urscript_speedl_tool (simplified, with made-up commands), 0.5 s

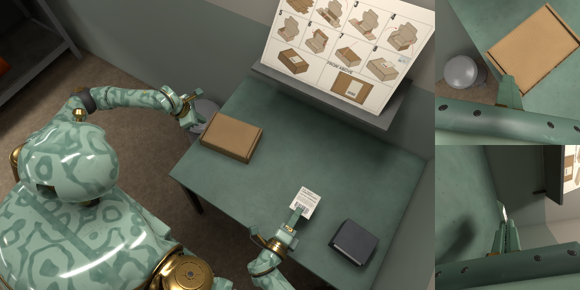R 175 927 228, 58 8 81, 5 -100 6, 0. L -132 925 577, 45 88 17, 20 9 -98, 0. Base. Camera 1669, -7 89 45, 100 8 0

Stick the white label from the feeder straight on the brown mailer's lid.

right: speedl(in_tool([0.257, 0.003, 0.080, 0.00, 0.13, -0.01]), a=5)
right: rq_move(255)
left: speedl(in_tool([0.043, -0.003, 0.013, -0.14, -0.19, 0.32]), a=5)
left: rq_move(255)
set_base([0.000, 0.000, 0.000])
